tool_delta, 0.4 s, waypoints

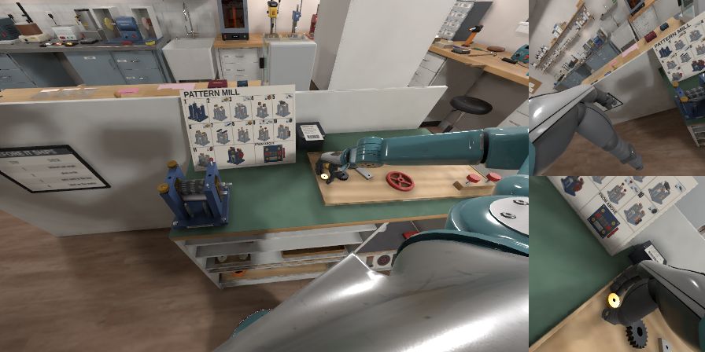R 229 499 450, 0 100 0, -35 0 94, 36, tips 15 21 125, 24 72 125, 7 72 126. L -376 62 112, 0 100 0, 50 0 -87, 96, tips 15 12 123, 21 -106 124, 4 -106 125. Base. Head -30 48. Camera 1384, 0 74 67, 100 0 0

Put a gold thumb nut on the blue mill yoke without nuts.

R500500501500500499486t500507500i499493500m500492500 L499500500 B500499500
